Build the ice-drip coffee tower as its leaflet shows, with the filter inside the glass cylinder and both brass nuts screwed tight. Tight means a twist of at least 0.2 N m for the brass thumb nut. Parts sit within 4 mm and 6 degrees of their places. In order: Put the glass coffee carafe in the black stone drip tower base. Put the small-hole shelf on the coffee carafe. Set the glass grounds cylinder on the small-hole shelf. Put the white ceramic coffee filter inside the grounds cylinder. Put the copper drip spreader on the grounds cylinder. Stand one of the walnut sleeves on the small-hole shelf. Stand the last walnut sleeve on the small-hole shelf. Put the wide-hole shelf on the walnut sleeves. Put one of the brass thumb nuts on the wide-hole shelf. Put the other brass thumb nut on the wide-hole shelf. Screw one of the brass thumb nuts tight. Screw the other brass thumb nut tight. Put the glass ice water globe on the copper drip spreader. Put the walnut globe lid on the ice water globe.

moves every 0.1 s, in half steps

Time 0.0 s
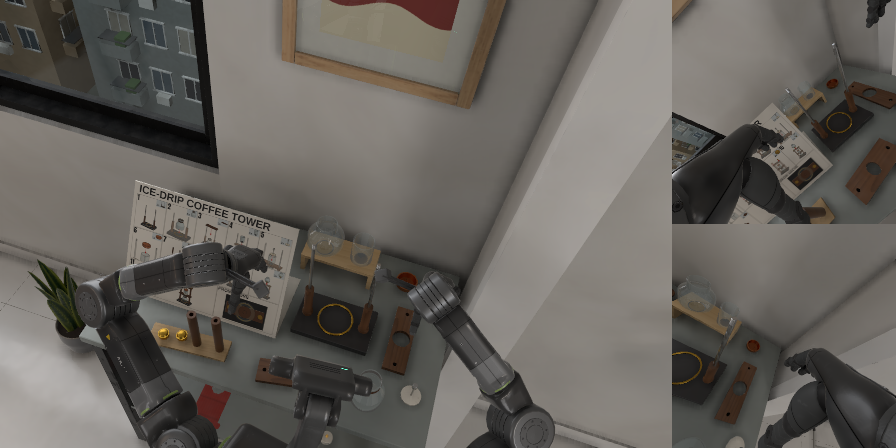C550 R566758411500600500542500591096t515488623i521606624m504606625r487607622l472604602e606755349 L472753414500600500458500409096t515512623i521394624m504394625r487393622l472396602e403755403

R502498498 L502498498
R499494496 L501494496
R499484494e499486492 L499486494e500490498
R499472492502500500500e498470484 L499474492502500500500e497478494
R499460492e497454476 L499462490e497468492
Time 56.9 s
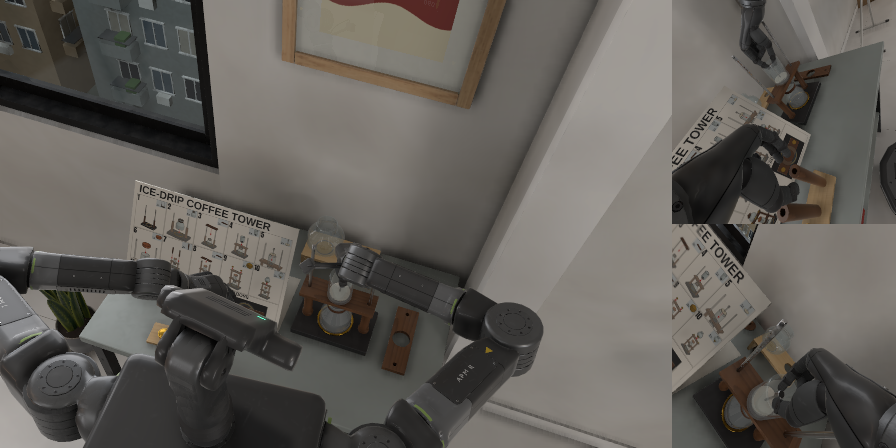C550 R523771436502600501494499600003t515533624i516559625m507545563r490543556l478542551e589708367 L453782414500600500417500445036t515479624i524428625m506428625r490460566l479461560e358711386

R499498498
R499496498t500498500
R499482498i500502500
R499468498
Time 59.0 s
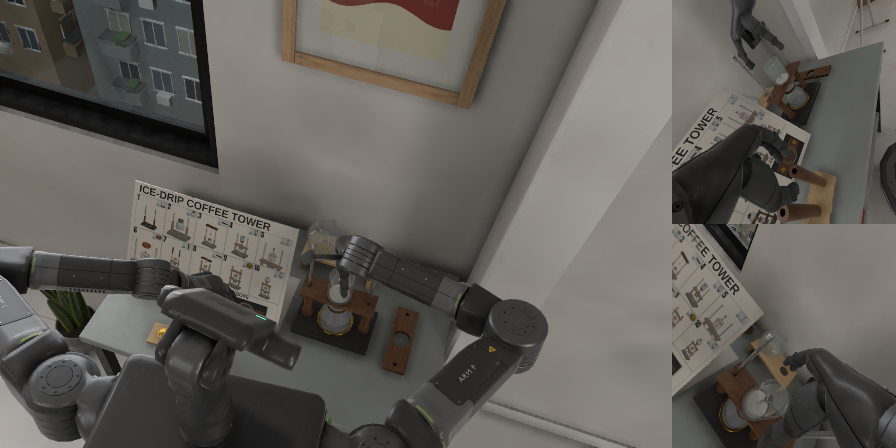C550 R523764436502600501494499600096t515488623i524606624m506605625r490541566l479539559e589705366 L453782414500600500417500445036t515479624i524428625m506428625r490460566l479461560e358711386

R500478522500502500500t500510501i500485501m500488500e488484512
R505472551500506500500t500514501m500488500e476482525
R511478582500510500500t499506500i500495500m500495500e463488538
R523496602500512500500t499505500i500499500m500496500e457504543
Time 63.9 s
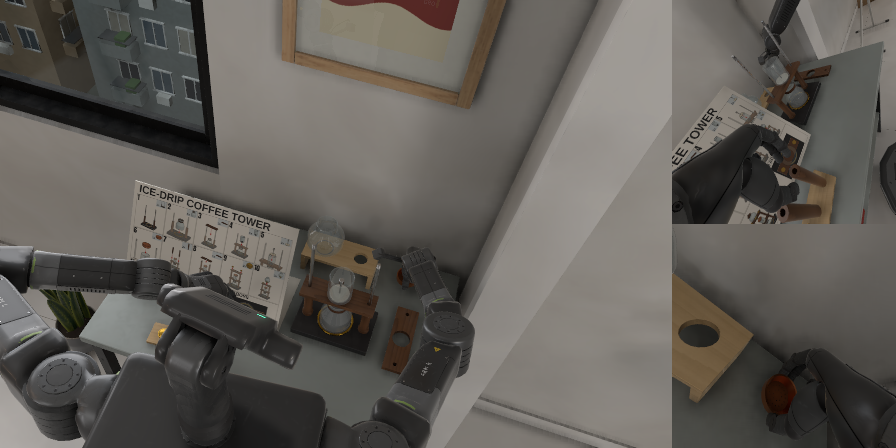C550 R572813472500600500526500596052t515513624i524580625m506580625r490540561l479540555e570732376 L453782414500600500417500445036t515479624i524428625m506428625r490460566l479461560e358711386

R459392511501484502500r500501497l500501498e537442498
R443394515500482500500e521446503
R432398515498482501500r499501498l500500498e507450510
R424404513498482501500e501452511
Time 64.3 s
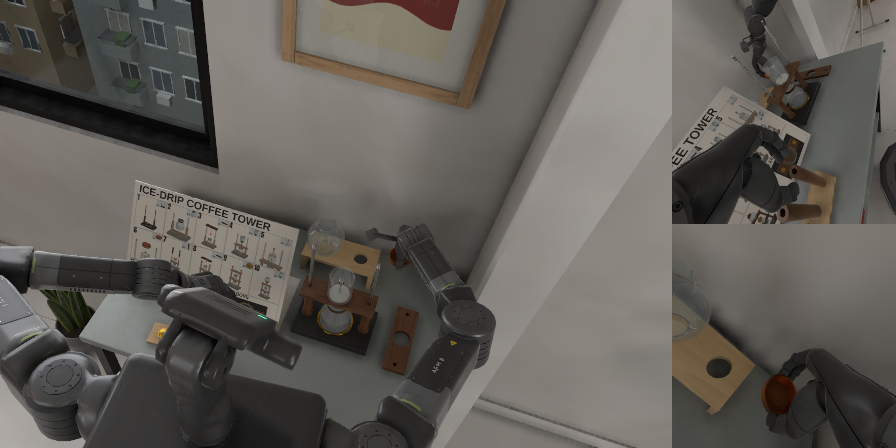C550 R564796474500600501517499598052t515513624i524580625m506580625r491541558l479541553e575722377 L453782414500600500417500445036t515479624i524428625m506428625r490460566l479461560e358711386

R419408506498482501500r499501498l500501498
R414412497500482500500
R413414486500482500500
R413418476501482502500r500502499
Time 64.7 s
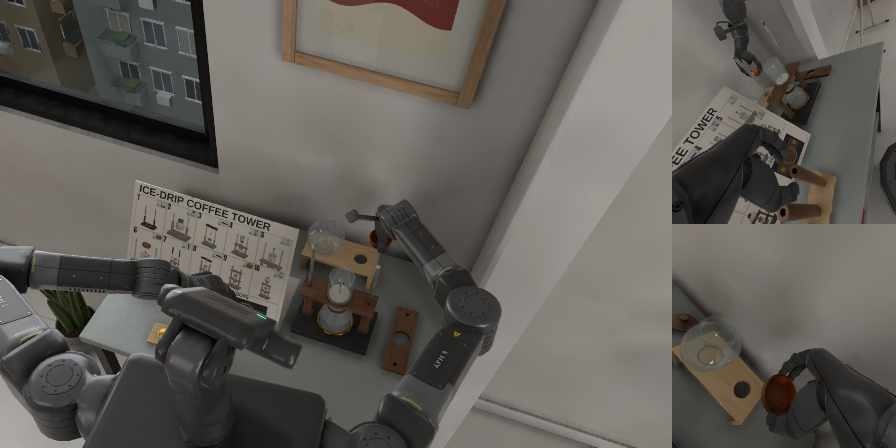C550 R547777474501600500504500600052t515513624i524580625m506580625r490542556l478542551e575713378 L453782414500600500417500445036t515479624i524428625m506428625r490460566l479461560e358711386

R416422461501482502500
R418428446500482500500e517458489
R427436428498484501500e526458481
R436442413498482501500e533464473
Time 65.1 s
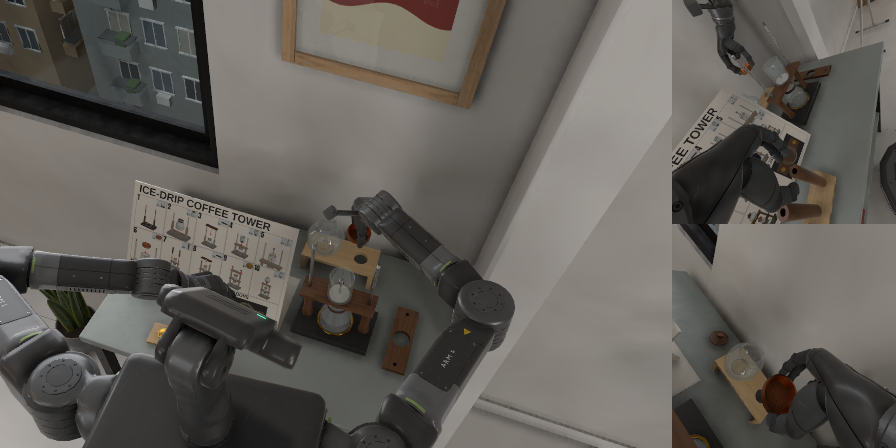C550 R531764465501600501493499600052t515513624i524580625m506580625r490543555l478542551e579706376 L453782414500600500417500445036t515479624i524428625m506428625r490460566l479461560e358711386

R451456399498482501500e543478461
R463468391500482500500e545482456
R476492391498484501500e544492454
R486512398498484501500e543502452
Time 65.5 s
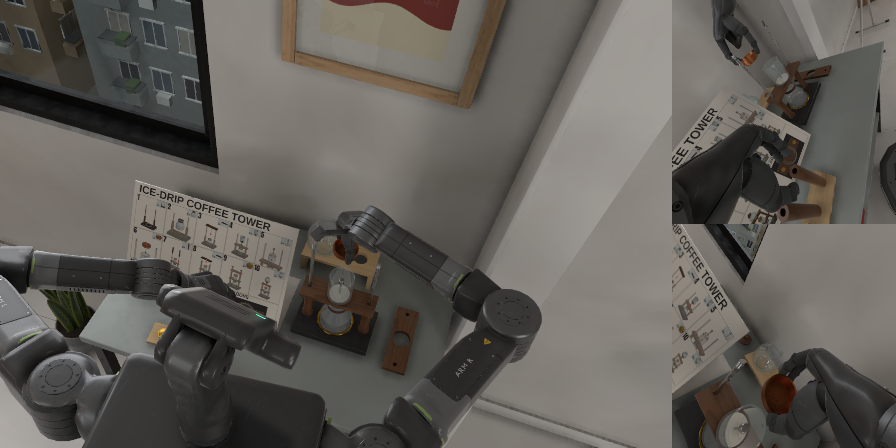C550 R524758446501600501482499598052t515513624i524580625m506580625r490543555l478542551e587702368 L453781414500600500417500445036t515479624i524428625m506428625r490460566l479461560e358711386

R495530429e532514465
R500534462498494501500e517516481
R501526488
R500514496498498501500
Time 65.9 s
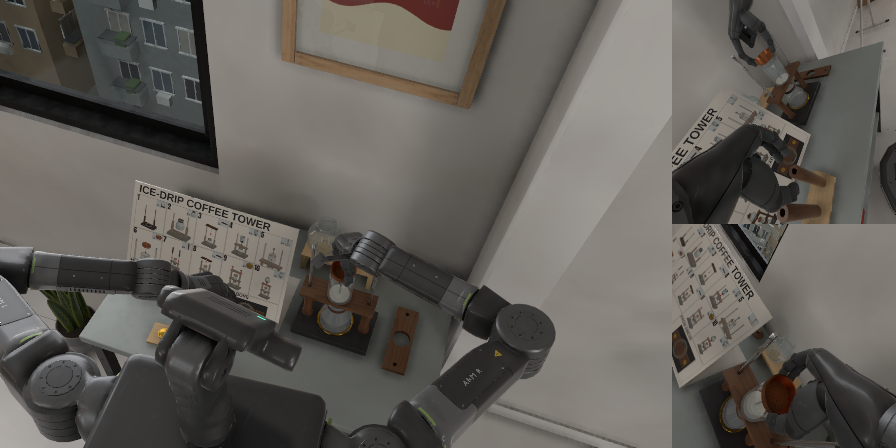C550 R524763437500600500477500597052t515513624i524580625m506580625r490543555l478542551e591705364 L453782414500600500417500445036t515479624i524428625m506428625r490460566l479461560e358711386

R499500498
hold
hold
R501500497
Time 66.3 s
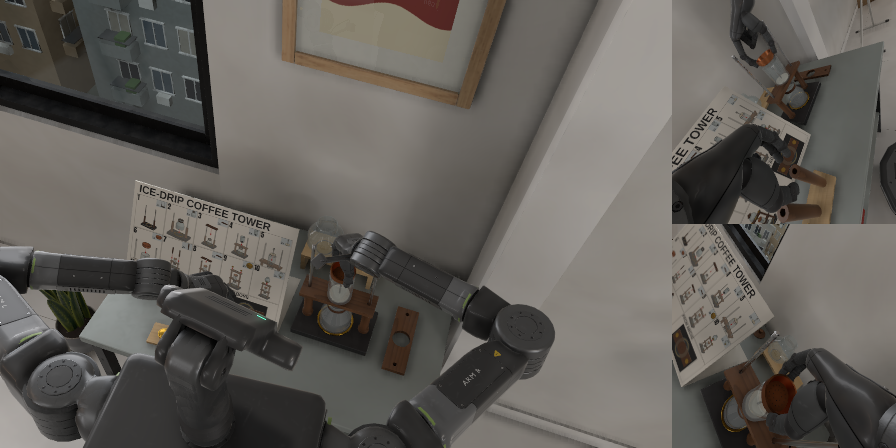C550 R523764437500600500476500597052t515513624i524580625m506580625r490543555l478542551e591705364 L453782414500600500417500445036t515479624i524428625m506428625r490460566l479461560e358711386

R501504497
R501508497499500498500
R501510497
R501512497
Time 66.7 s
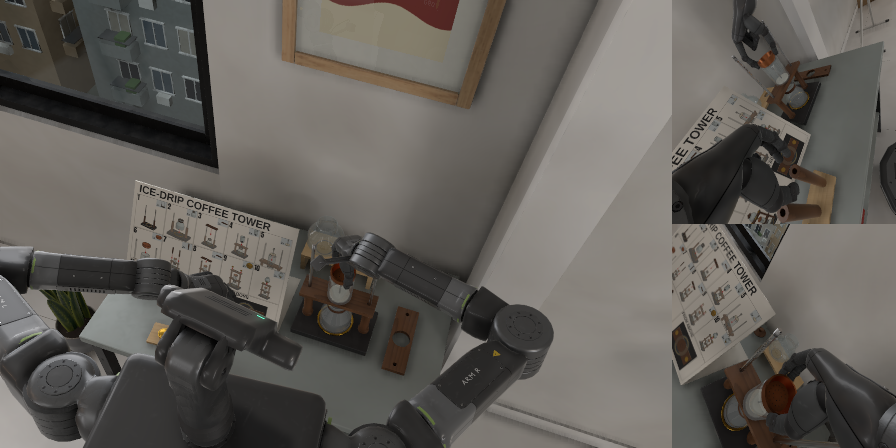C550 R524766437501600499476501597052t515513624i524580625m506580625r490543555l478542551e591705364 L453782414500600500417500445036t515479624i524428625m506428625r490460566l479461560e358711386

R501510497
R499508498
R499504498
hold
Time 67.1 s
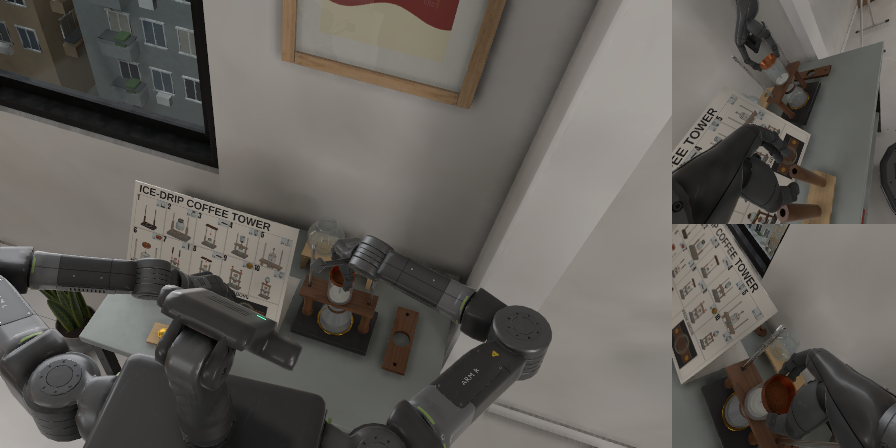C550 R524767437501600499476501597052t515513624i524580625m506580625r490543555l478542551e591707364 L453782414500600500417500445036t515479624i524428625m506428625r490460566l479461560e358711386

hold
R501498497t500514498i499492500m501493499 L503510496
Rt500505500i500497500m500497500 L504520498499500498500t500498500i500502500m500502500
Rt500499500i500501500m500501500 L504528498t500497500i500501500m500501500l500500499
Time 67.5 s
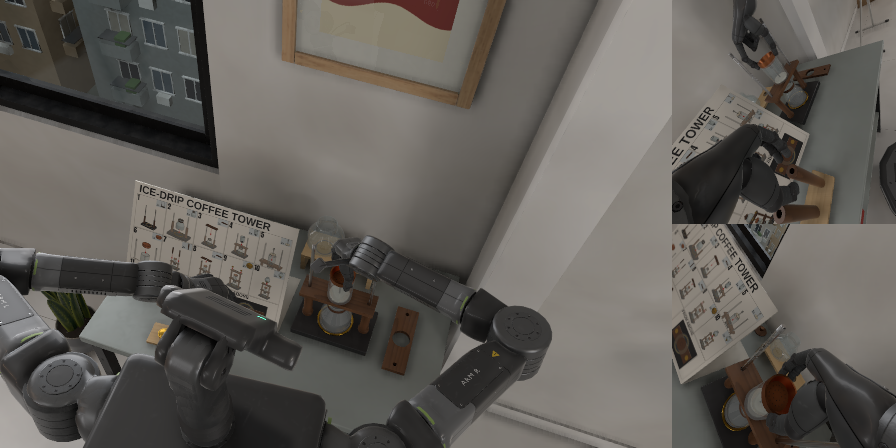C550 R524767437501600499476501597053t515512624i524580625m506580625r490543555l478542551e591707364 L453784414500600500417500445034t515478624i524429625m506429625r490460566l479461560e359712387

Rt500499500 L502528499t500491498i499504499m500504499r500499498l500500498
Rt500499500i500502500m500502500 L501526497t500499500i499500500m500500501r500499500l501500500
R501496497t500498500i500502500m500502500 L501522497t500495499i500503500m500503500r500500499l501500499
R500478496t500497500i500504500m500504500 Lt500502501i501499501m500501501r500500501l500500501
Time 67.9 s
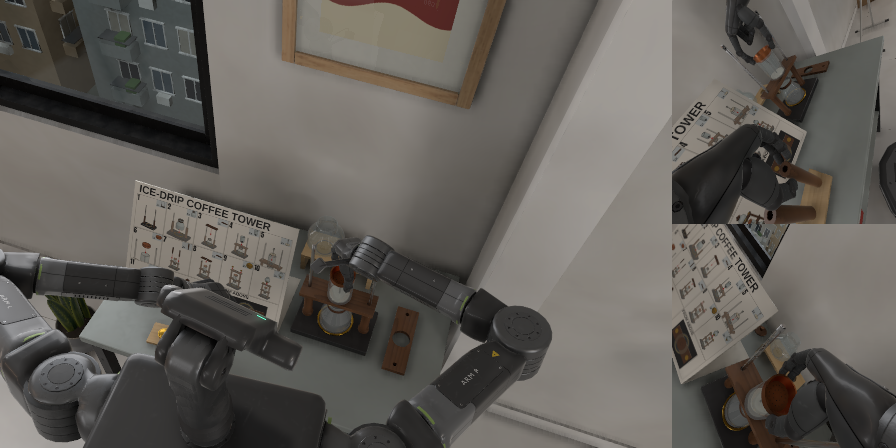C550 R524767436501600499476501597057t515510624i524583625m506583625r490543555l478542551e591707364 L453789414501600500417500445027t515473623i523431625m506431625r490460565l479461559e359715387

R500456487500496500500i500503500m500503500 L501504497t500498501i501503501m500505500
R501446455501484497500t500493500i500507500m500507500r500498504l500498504 Li500504500m500505500r500500501
R504454420502470495500l500499503e535472449 Lt500497501i500506500m500505500
R515476393502462495500r500498507l501498506e551482422 Lt500496500i500506500m500505500
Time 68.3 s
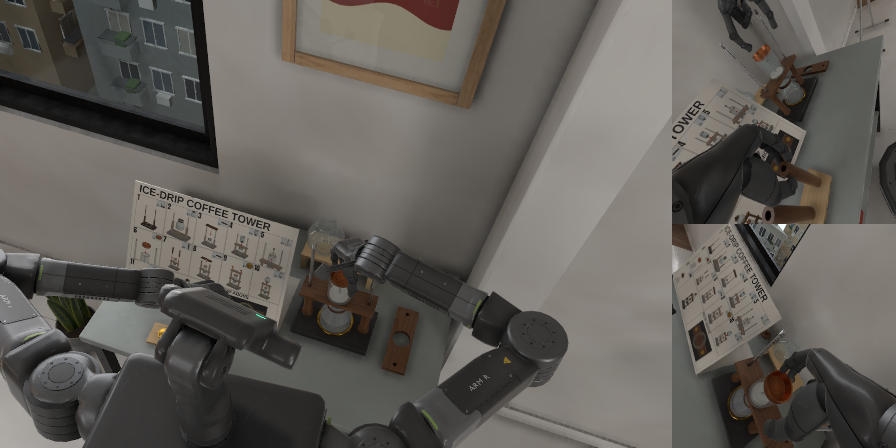C550 R524760430502600500468501595069t515505625i524589625m506589625r490542558l478540553e595703360 L453790414501600500417500445022t515472625i524435625m506436625r490460566l478461560e359716387

R530498388502460495500t500499500r500500504l501499504e553494408 Lt500495500i500505500m500505500
R551524395502460495500r500500502l500500503 Lt500494500i500506500m500505500
R567542414502460495500r500500502l500500502 Lt499500500i500506500m500501500
R583558442503460496500r500500502l500500502 Lt500494498i499503499m500503499
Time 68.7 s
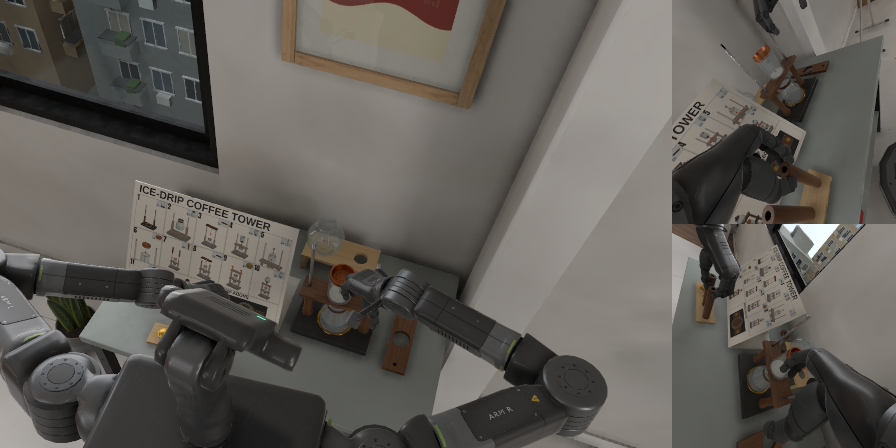C550 R535764409506600504442501582072t515503625i524590625m506590625r490541563l478540558e605703341 L454789413501600500417501445016t515471625i524440626m506439626r490460566l478461560e359715387

R590568470503460496500 L500496500t501486496i498505498m500506497r500500498l501500498
R594576497505460496500r500500502 L498478501t502479493i498506497m500508496r500500497
R589578514505460496500l501500501 L500454500t502484495m500507496l501500497
R584584526505460496500 L501430502m499507497r500500497l501500497
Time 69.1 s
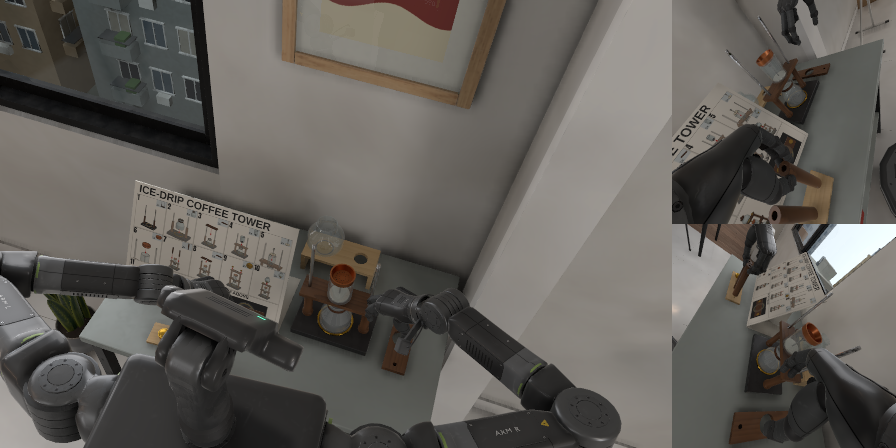C550 R552778410506600508423500564072t515503625i524590625m506590625r490541565l479539559e609707329 L454784414501600500417501445013t515468624i524439626m507439625r490460563l479461557e359714387

R577590534505460496500r500499501 L504416500r500500497
R560598533506458495500 L516400501l500500498e503452507
R546604526507458497500 L529388504r500500497l500500498e513444518
R527610514507460497500e480556541 L544382508
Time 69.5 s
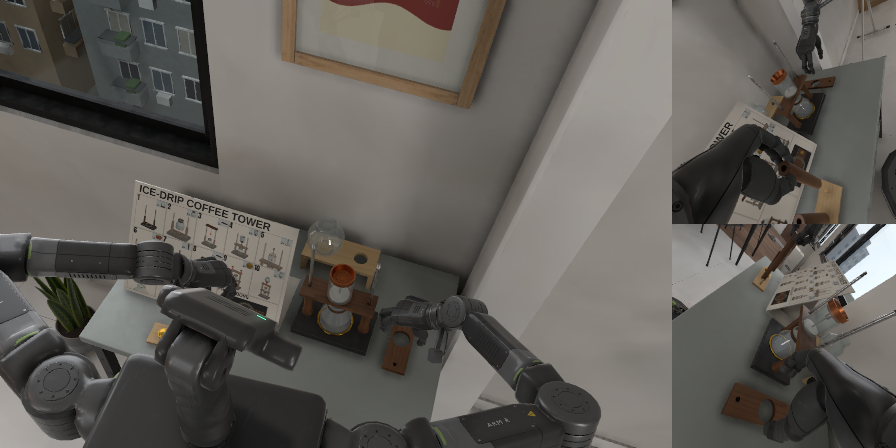C550 R563796416506599513409500542072t515503625i524590625m506590625r490540566l479539560e606715335 L457766414501600500417501445013t515468624i524439626m506440625r490460560l479461554e359706387

R511608504507464497500e478558537 L555384509i499508497r500499497l500499498
R500584500505474497500e480546527 L567390510
R499560498504484498500e485532520 L574398511
R499528498e493518508 L581404512r499499498l500499498
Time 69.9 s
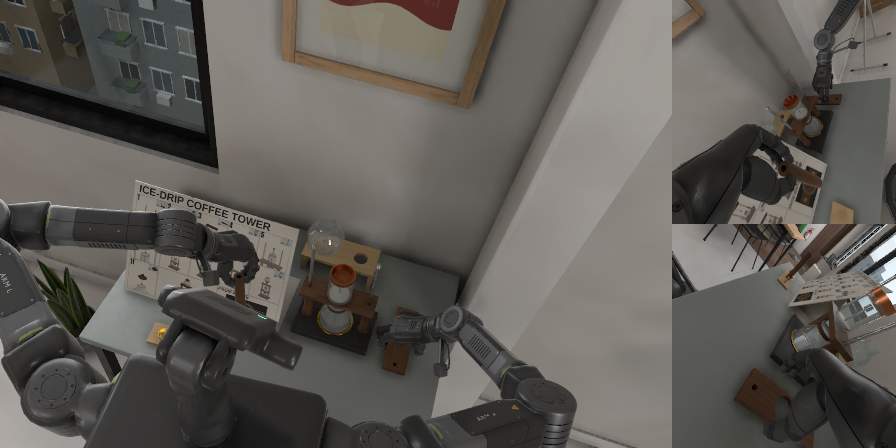C550 R563812416504599516404500528072t515503625i524590625m506590625r490540566l479539560e602724341 L470746417501600500417500445013t515468624i524439625m506440625r491459558l479460553e368695396

L588408513
R499498498 L594414515
L598420515
L601424515t501486496r500498499l500499500
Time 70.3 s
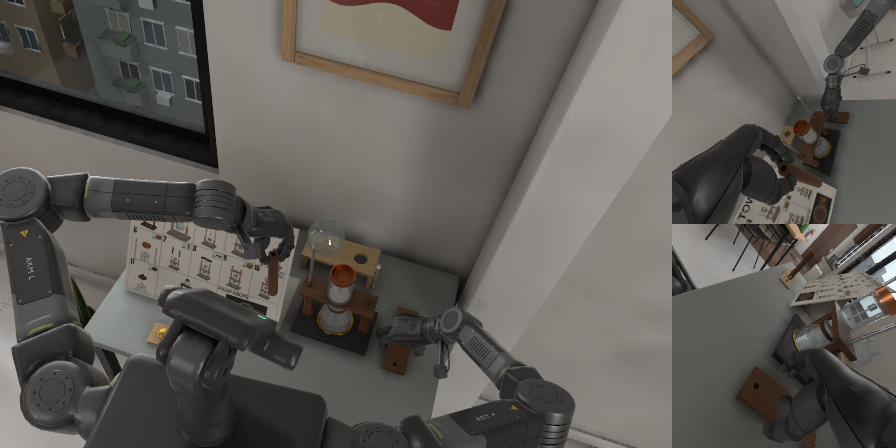C550 R563813416505599516404500527072t515503625i524590625m506590625r490540566l479539560e602725341 L488730420500600500416500445013t515468624i524439625m506440625r490458556l478459551e385685404

L601428515
L604432516
L606436517e613462509
L610442516e614466502
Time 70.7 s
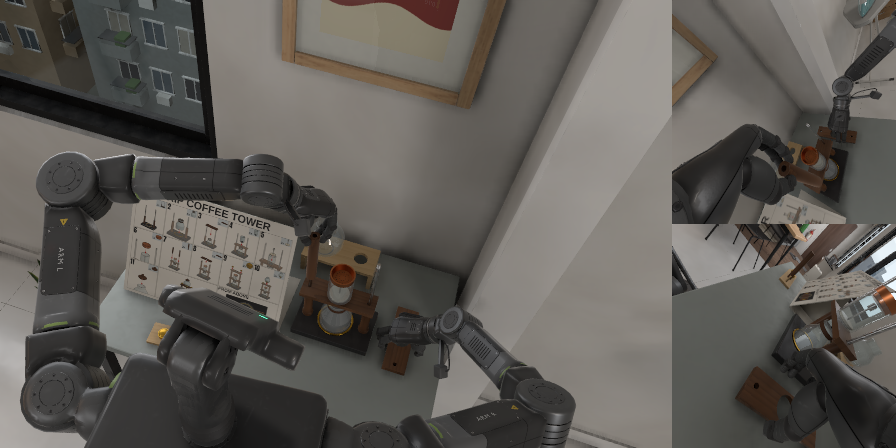C550 R563812416505599516404500528072t515503625i524590625m506590625r490540566l479539560e602725341 L505720424500600499416500445013t515468624i524440625m506440625r490457555l478458551e405679408

L613446517t501485495m500508497e620470495
L615452517t501483494i498509497m500509496e624480491
L614462520t502481494i498510497m500510496e625488484
R497498499 L612478519
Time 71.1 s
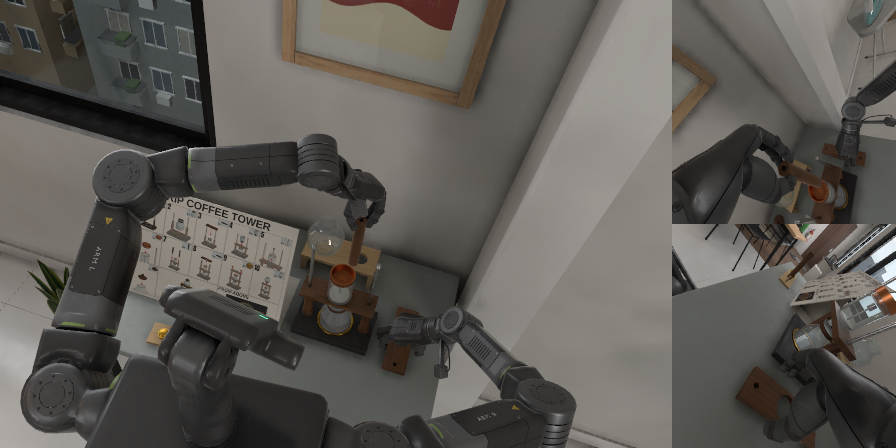C550 R563812416505599516404500528072t515503625i524590625m506590625r490540566l479539560e602725341 L530710429500600499416499445013t515468624i524440625m506440625r490457555l478458551e428674407

L602498517
L570518511t501481493
L534532506
L505526502
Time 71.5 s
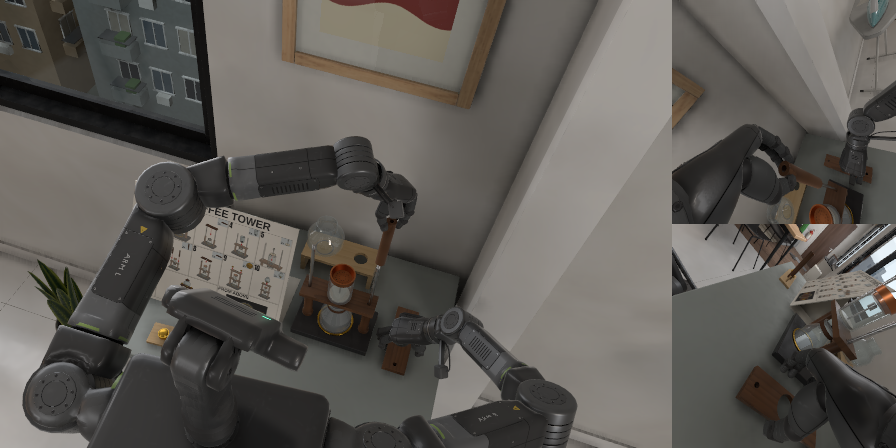C550 R564813416504599516404500528072t515503625i524590625m506590625r490540566l479539560e602725341 L542714431500600499416500445013t515468624i524440625m506440625r490457555l478458551e444677405

hold
hold
L497498499
hold
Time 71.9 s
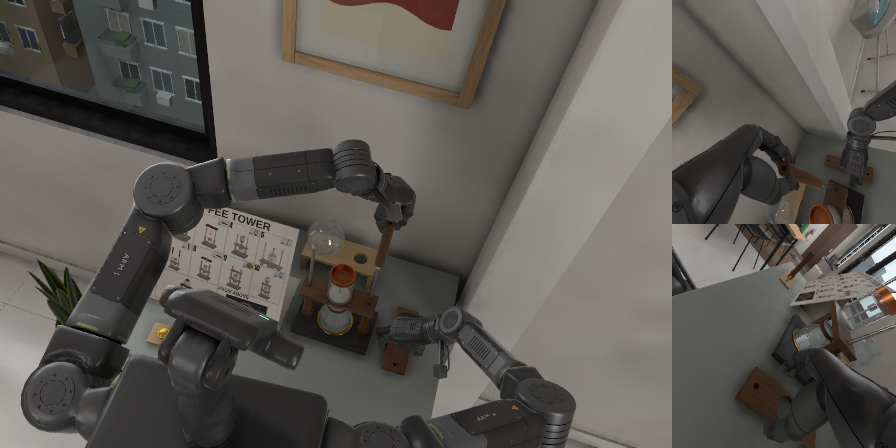C550 R563813416505599516404500527072t515503625i524590625m506590625r490540566l479539560e602725341 L542715431501600500417500445013t515468624i524440625m506440625r490457555l478458551e444678405

L500500500
L499502503
L499506503
L498508501
